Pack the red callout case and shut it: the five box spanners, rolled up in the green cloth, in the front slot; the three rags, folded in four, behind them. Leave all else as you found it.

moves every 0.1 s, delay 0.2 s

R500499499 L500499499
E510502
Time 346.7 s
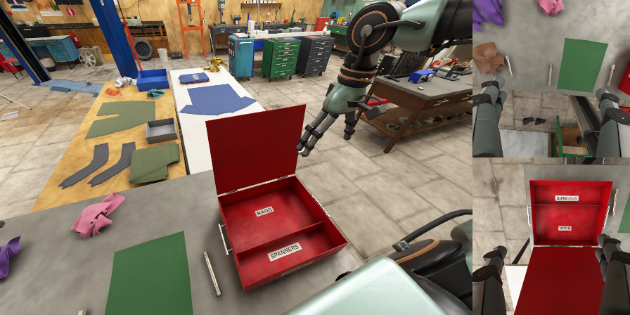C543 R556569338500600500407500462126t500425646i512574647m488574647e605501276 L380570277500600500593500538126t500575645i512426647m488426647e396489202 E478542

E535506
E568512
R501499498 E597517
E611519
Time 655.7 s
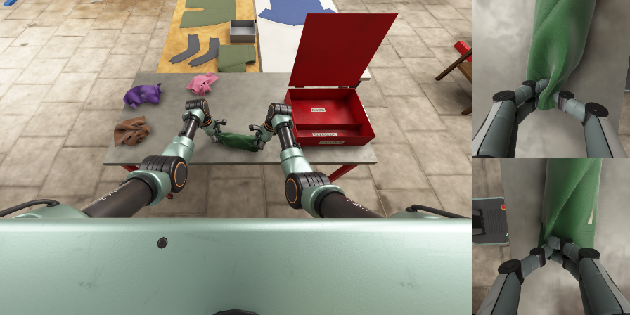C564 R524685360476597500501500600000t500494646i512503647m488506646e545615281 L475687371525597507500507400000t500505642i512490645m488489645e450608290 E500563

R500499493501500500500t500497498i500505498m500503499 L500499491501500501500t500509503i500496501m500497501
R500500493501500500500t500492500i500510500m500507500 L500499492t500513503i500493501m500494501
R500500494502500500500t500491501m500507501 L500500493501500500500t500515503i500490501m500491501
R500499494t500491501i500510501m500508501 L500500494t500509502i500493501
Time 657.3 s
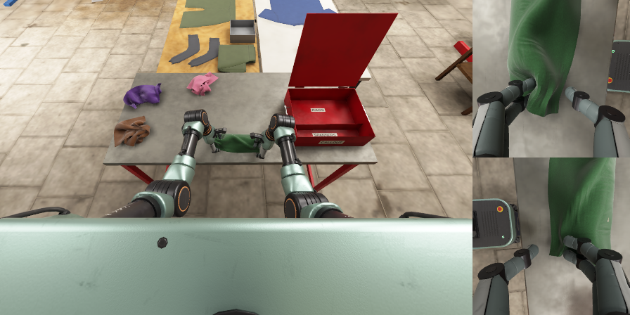C564 R524687352473596508502493600038t500472645i512527647m488527647e544622268 L475688361525596512501512401043t500530646i512470647m488471647e452618276 E500563

R500500495t500496500i500505500m500505500 L500500493502500497500t500504500i500495500m500496500
R500500494501501501500t500497500 L499500493502499497500
R500500494501501501500t500495500i500505500m500505500 L499500493t500505500i500495499m500496500
R500500494 L500500494501500498500
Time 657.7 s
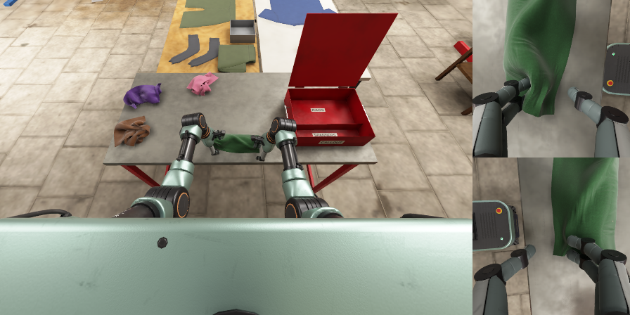C564 R524687350471595510502491600047t500467645i512532647m488532647e545623265 L475689359529595514502514401052t500534646i512464647m488467647e451621272 E500563

R500501495501500500500t500495500i500505500m500505500 L501500494501500498500t500505500i500496499m500496500
R500501495502500501500 L500500494501500498500
R500500495t500495500i500505500m500505500 L500500493501500498500t500504500i500497500m500495500
R500500494501500501500 L500500493501500498500i500500501
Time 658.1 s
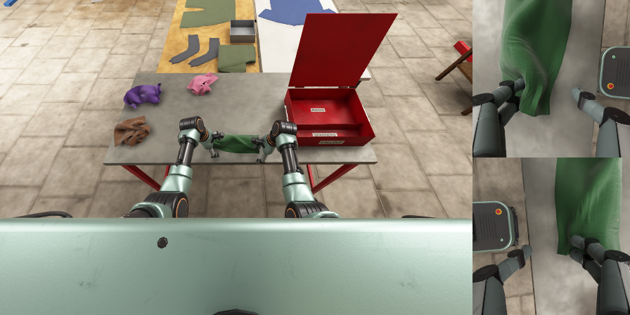C564 R524688348470595512503489599058t500462645i512537647m488537647e545625262 L475689357532594515502515401062t500539646i512459646m488463647e450622269 E500563

R500501494502500501500t500495500i500505500m500505500 L500500493t500504500i500498501m500496500
R501501495 L500501493
R501498495t500495500i500505500m500505500 L500497494501500499500
R501493497m500504500 L499492496i500501500
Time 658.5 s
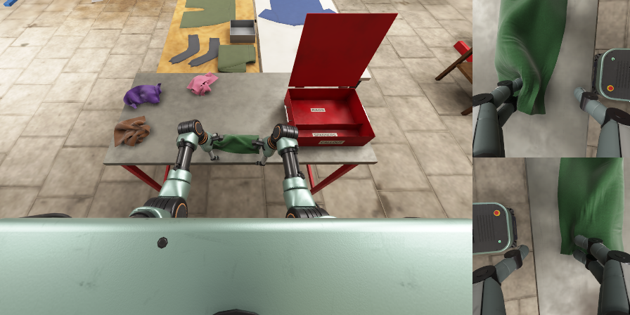C564 R524688346469594514503487599068t500457645i512542647m488542647e545626259 L475689354534593516503516401069t500543646i512456647m488458647e450623266 E500563

R501487499t500494500i500505500m500506500 L497487497
R502482500t500496500 L496482496
R502478500t500494500i500505500m500506500 L495479496500500501500
R502479499501501500500t500496500m500504500 L494479497500500502500i500501500
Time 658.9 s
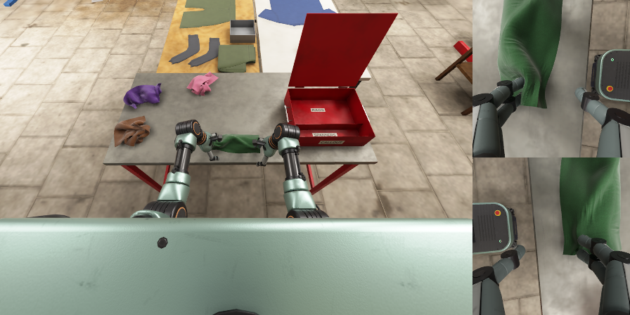C564 R525684346469594514503487599079t500451645i512547647m488548647e545626258 L474684353534592517503517402070t500544646i512456647m488458647e450624263 E500563

R503481500t500495500i500506500m500505500 L493480498501499503500
R503482503502500500500t500496500 L491481498502499503500
R503481507t500495500i500506500m500505500 L489482498502499503500
R503482509502500500500t500496500m500504500 L487482499503500504500
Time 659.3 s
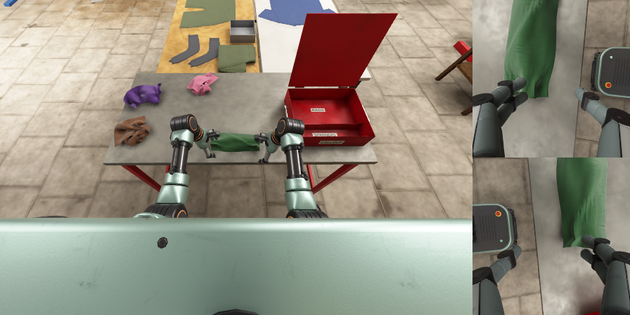C564 R526675347469594516504485599090t500446645i512553647m488553647e545626258 L471676352531593519503519402070t500544646i512457647m488458647e450625262 E500563

R503483512502501499500t500494500i500505500m500506500 L486483499503500505500
R503484514502501498500t500496500 L484484499502499506500
R502485515502500497500t500495500i500506500m500506500 L483486499502499506500
R502487514502500498500t500496500 L484488500502500506500
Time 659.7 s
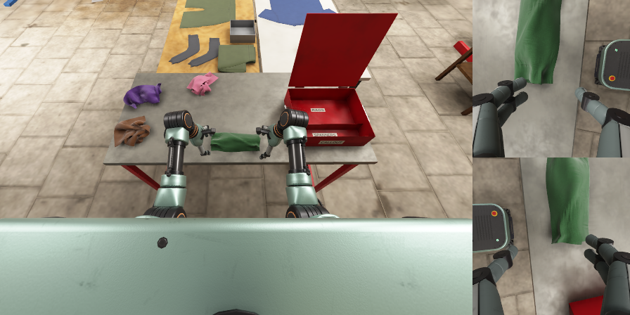C564 R527668352470594518504482598101t500440646i512559647m488559647e545624263 L464669352524594523503523403070t500544646i512457647m488458647e449625260 E500563

R502490512502500499500t500495500i500506500m500505500 L487490499502500504500
R501493509501500499500t500496500i500504499 L490492500502500502500
R501495505i500502499 L494495499
hold
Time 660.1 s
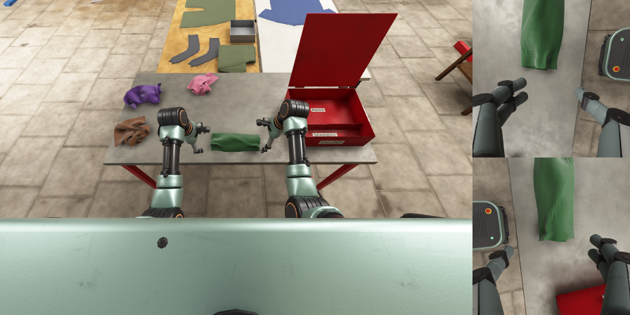C564 R528664358473594520504480598113t500434646i512565647m488564647e545623267 L458665353518595526501526403070t500544646i512457647m488458647e447626260 E500563

hold
R500499499
hold
B501504500
B505515500
B510530500
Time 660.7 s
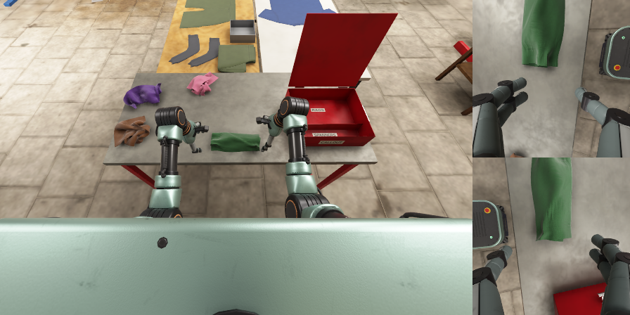C564 R528664359473594520504480598115t500433646i512565646m488565647e545622268 L458664353518595526501526403070t500544646i512457647m488458647e446626260 E500563

R495499501500500499500 B514543500
B515549501
B515548501
B513540500
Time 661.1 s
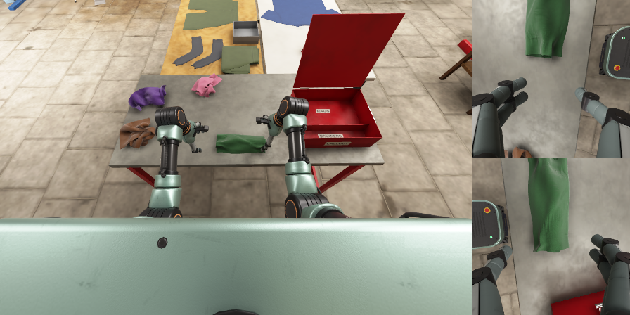C563 R527664359473594521504480598115t500433646i512565646m488565647e539622270 L456664353517595526501526403070t500544646i512457647m488458647e441626261 E500563

L506497497500500501500 B508526500
R509499496 B503510500
hold
hold
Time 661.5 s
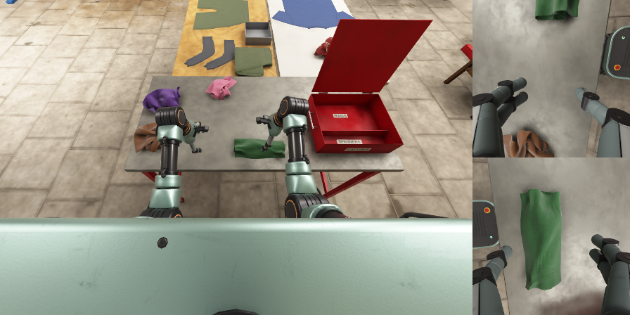C564 R530664358474594520504480598115t500433646i512565646m488565647e549622267 L459665352518595525501525403070t500544646i512457647m488458647e451626259 E500563

hold
hold
hold
L497500499
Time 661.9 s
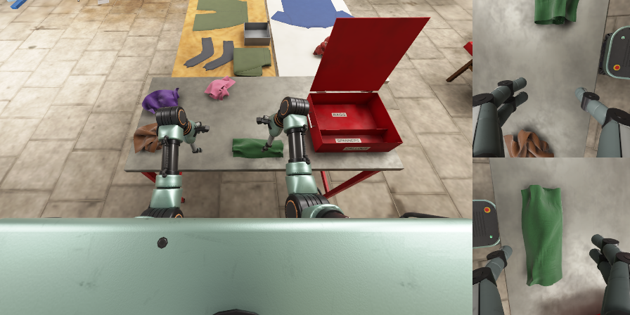C563 R528664359473594521504480598115t500433646i512565646m488565647e543622269 L457664353517595526501526403070t500544646i512457647m488458647e446626261 E500563

hold
hold
hold
R502502499498501499500t500497500i500504500m500504500
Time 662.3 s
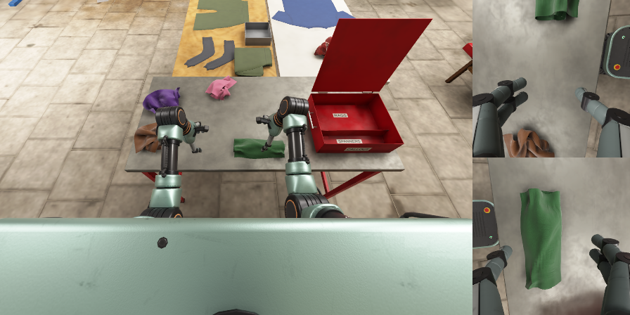C564 R528664359473594520504480598115t500433646i512565646m488565647e545622268 L458664353517595525501526403070t500544646i512457647m488458647e448626260 E500563

R503507499496502497500
R506512498494503494500
R507516498492503492500
R506517498491503491500
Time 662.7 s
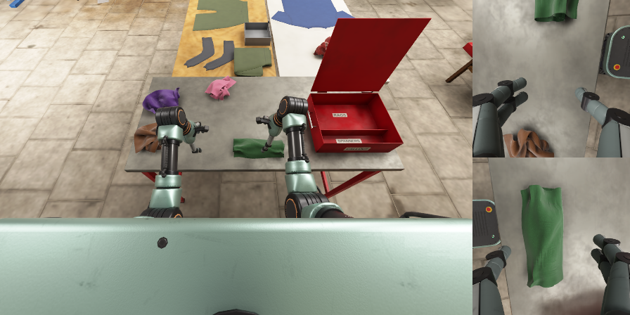C564 R529666359476596517505484599121t500430645i512569646m488569647e545621270 L458664353517595525501526403070t500544646i512457647m488458647e447626260 E500563

R505518498491503492500
R503520499493503493500
R501522499495502494500
R500522499498501496500
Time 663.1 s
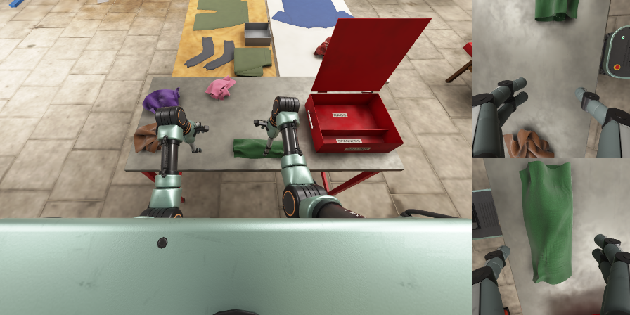C564 R532674358489599505509496600122t500430645i512569646m488569647e543618276 L458664353517595525501526403070t500544646i512457647m488458647e447626260 E500563

R500523499500500496500
R500522498501500496500
R499520499500500497500
R499514499500500498500
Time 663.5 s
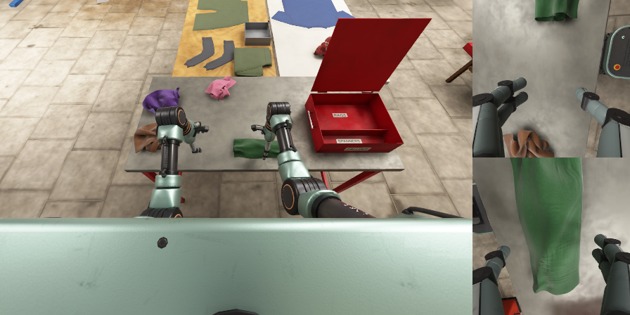C564 R532685358496600501510499600122t500430645i512569646m488569647e542617278 L458664353517595525501526403070t500544646i512457647m488458647e447626260 E500563

R500509499501500498500
R500505499
hold
hold
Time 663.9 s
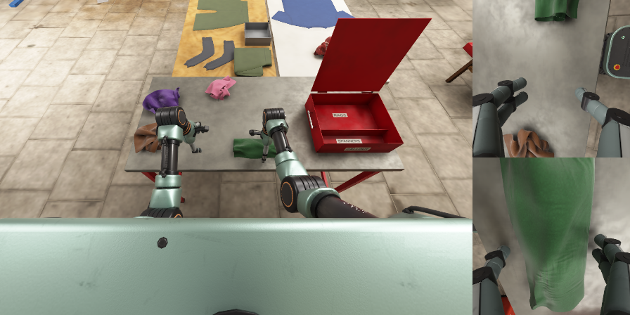C564 R532691358499600502510498600122t500430645i512569646m488569647e542616279 L458664353517595525501526403070t500544646i512457647m488458647e447626260 E500563

hold
Rt500504500i500496500m500496500
R500500500t500505501i500496501m500498501
R500500501t500514502i500490502m500491502
Rt500503500i500496500m500496500
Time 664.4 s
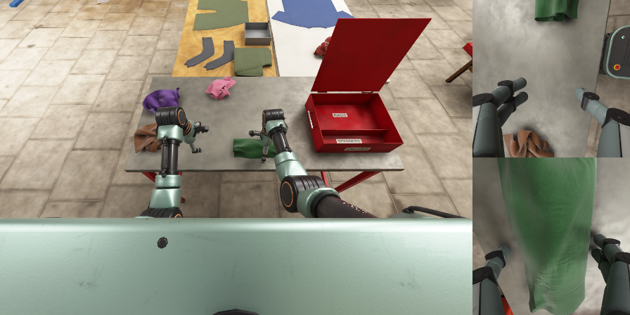C564 R532691358499600502510498600116t500433646i512567647m488567647e542616279 L458664353517595525501526403070t500544646i512457647m488458647e447626260 E500563

Rm500498499
Rt500498500i500501500m500502499
Rt500510501i500491501m500493501
Rt500516502i500487502m500489502
Rt500524501i500481501m500482502
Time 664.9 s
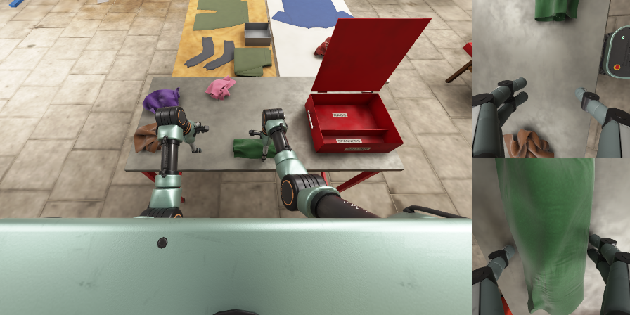C564 R532691358499600502510498600109t500436646i512562647m488563647e542615280 L458664353517595525501526403070t500544646i512457647m488458647e447626260 E500563

Rt500520500m500486500
Rt500508499i500493499m500495499
Rt500500499
Rt500497499i500501499m500503499
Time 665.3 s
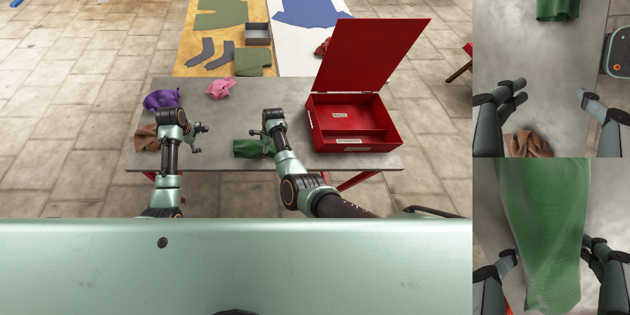C564 R532691359499600501510499600072t500456647i512546648m488546649e542615281 L458664353517595526501526403070t500544646i512457647m488458647e447626260 E500563

Rt500493499i500505499m500505499
Rt500488499i500510499m500509499
Rt500488499i500510499m500509499
Rt500490499
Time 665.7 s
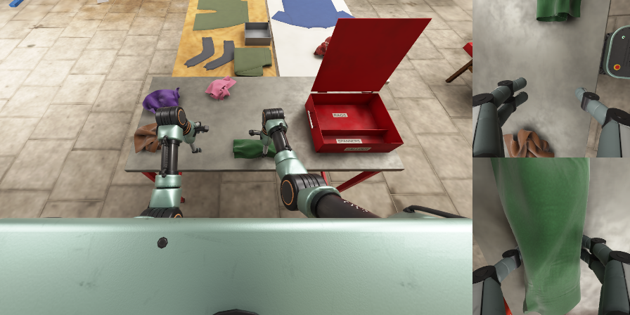C564 R532691358499600502510498600079t500452646i512548647m488550648e542615280 L458664353517595525501526403070t500544646i512457647m488458647e447626260 E500563

Rt500496500
Ri500502500
hold
hold
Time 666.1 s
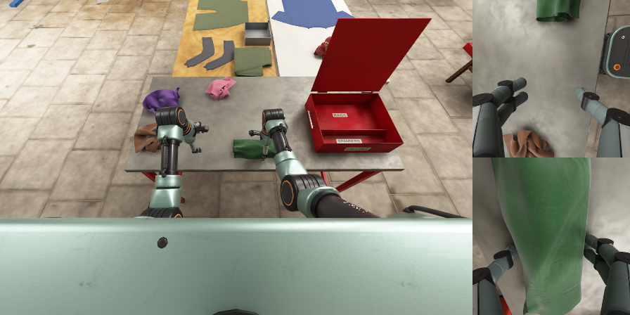C564 R532691358499600502510498600098t500441645i512556646m488557647e542615280 L458664353517595525501526403070t500544646i512457647m488458647e447626260 E500563

hold
Rt500504500i500498500m500499500
Rt500510501i500493501m500494501
Rt500516501i500488501m500489501
Rt500519500i500486501m500486501
Rt500510500i500493500m500493500
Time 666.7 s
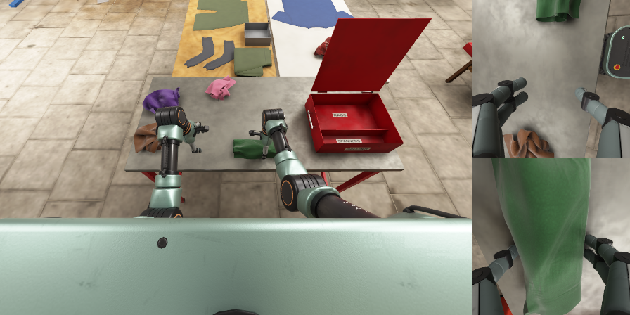C564 R532691358499600502510498600085t500449646i512551647m488552647e542615280 L458664353517595525501526403070t500544646i512457647m488458647e447626260 E500563

Rt500511498i500491499m500491499
Rt500505499i500495499m500495499
Rm500495499
Rt500505499i500493499m500493499
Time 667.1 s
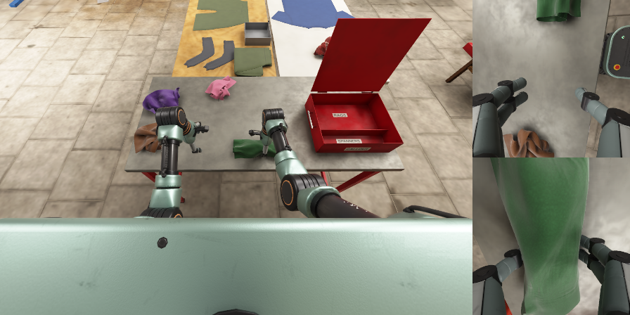C564 R532691358499600502510498600065t500461645i512543647m488543647e542615280 L458664353517595525501526403070t500544646i512457647m488458647e447626260 E500563

Rt500504500i500494500m500494500
Rt500503500i500496500m500496500
Rt500499500i500499500m500499500
Rt500495500i500503500m500503500
Rt500494500i500504500m500504500
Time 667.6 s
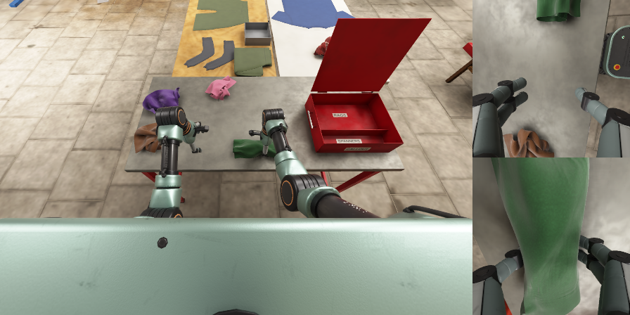C564 R532691359499600502510498600065t500459645i512542647m488542647e542616280 L458664353517595525501526403070t500544646i512457647m488458647e447626260 E500563

Rt500494500i500505500m500504500
Rt500495500i500503500
Rt500496500i500501500m500501500
hold
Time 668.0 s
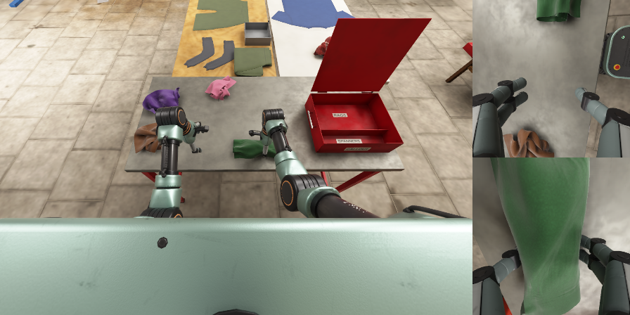C564 R532691358499600502510498600075t500453645i512546647m488546647e542615280 L458664353517595525501526403070t500544646i512457647m488458647e447626260 E500563

Rt500504500i500497500m500497500
Rt500514500i500491500m500491500
Rt500523498i500484499m500484499
Rt500523496i500483498m500483498
Rt500518497m500485498
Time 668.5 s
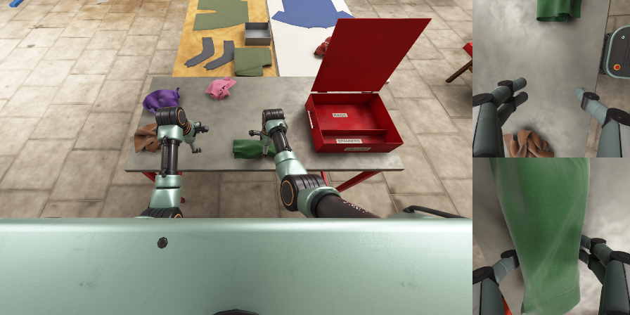C564 R532691358499600502510498600066t500459645i512542647m488542647e542615280 L458664353517595525501526403070t500544646i512457647m488458647e447626260 E500563

Rt500513498i500489499m500489499
Rt500511498i500490499
Rt500509499i500491499m500491499
Rt500517497i500486498m500486498
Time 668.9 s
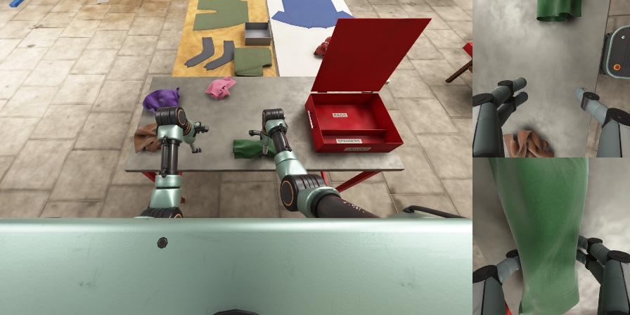C564 R532691359499600502510498600061t500461645i512540646m488540646e542616280 L458664353517595525501526403070t500544646i512457647m488458647e447626260 E500563

Rt500526494i500479497m500479497
Rt500528493i500478496m500477496
Ri500477496
Rt500524492i500478495m500478495
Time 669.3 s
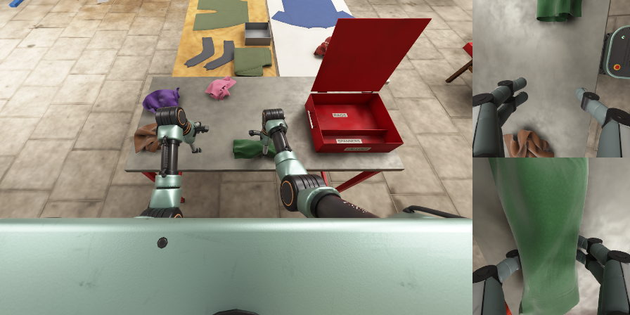C564 R532691359499600502510498600059t500463645i512539646m488539646e542616280 L458664353517595525501526403070t500544646i512457647m488458647e447626260 E500563

Rt500513496i500484497m500485497
Rt500508499i500489499m500489499
Rt500505500i500492499m500491499
Rt500511497i500488497m500487497
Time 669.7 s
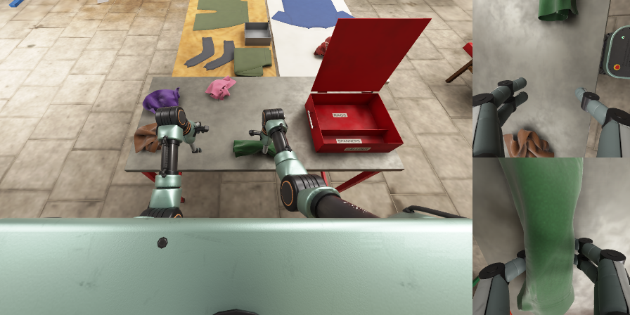C564 R532691359499600502510498600028t500480642i512525645m488525645e542616280 L458664353517595525501526403070t500544646i512457647m488458647e447626260 E500563

Rt500512497i500488497
Rt500518493i500483495m500483495
Rt500519493i500482495m500481495
Rt500520493i500482495
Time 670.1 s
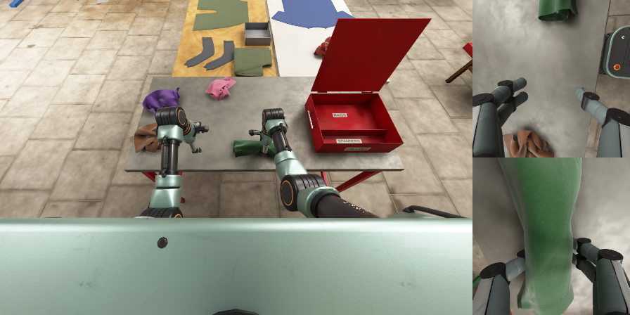C564 R532691359499600502510498600028t500479643i512524645m488524646e542615280 L458664353517595525501526403070t500544646i512457647m488458647e447626260 E500563

Ri500482495
Rt500520492i500482495m500481494
Rt500520492
R501504497
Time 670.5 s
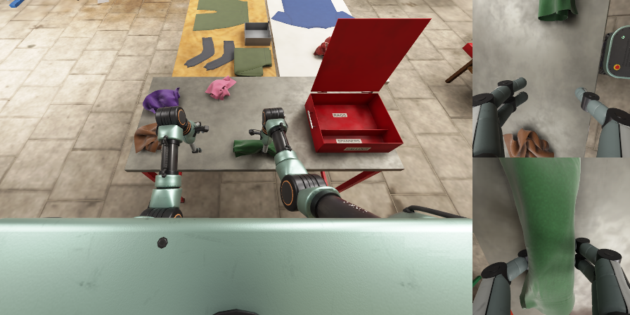C563 R532690359499600503510497600025t500480643i512523645m488523646e542615280 L458664353517595526501526403070t500544646i512457647m488458647e447626260 E500563

hold
Rt500521491i500482494
hold
hold
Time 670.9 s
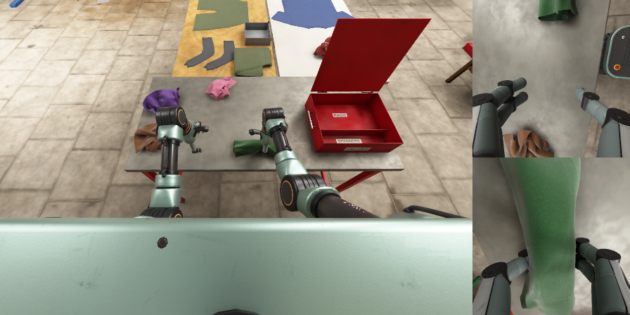C564 R532690359499600503510497600025t500480643i512522646m488523646e542616280 L458664353517595526501526403070t500544646i512457647m488458647e447626260 E500563

hold
hold
hold
hold
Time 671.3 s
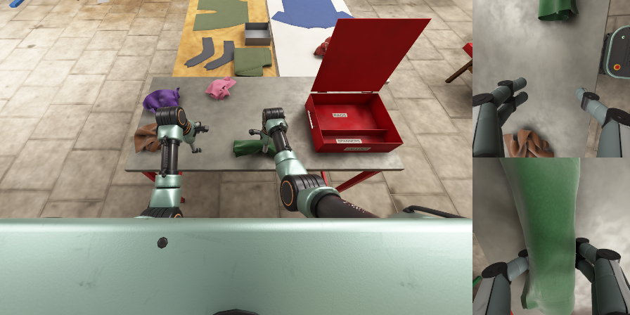C563 R532690359499600503510497600024t500480643i512522645m488523646e542616280 L458664353517595526501526403070t500544646i512457647m488458647e447626260 E500563

hold
Rt500520492
hold
hold
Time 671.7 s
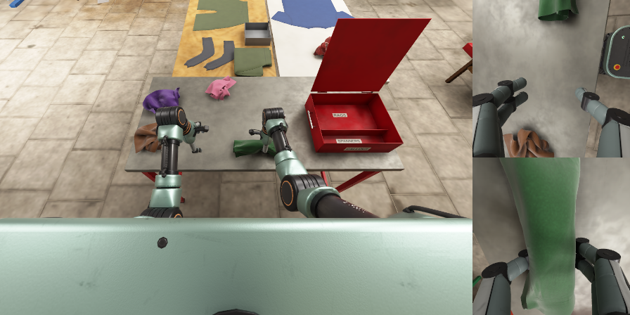C563 R532690359499600503510497600024t500481643i512522645m488523646e542616280 L458664353517595526501526403070t500544646i512457647m488458647e447626260 E500563

Ri500482494
hold
hold
hold
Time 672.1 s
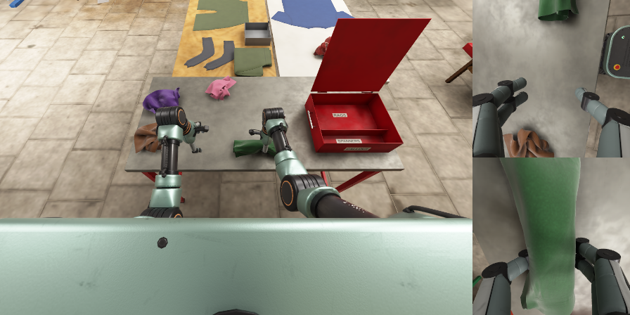C564 R532690359499600503510497600024t500481643i512522645m488523646e542616280 L458664353517595526501526403070t500544646i512457647m488458647e447626260 E500563

hold
R501502497
R501500497
R501497498t500520492
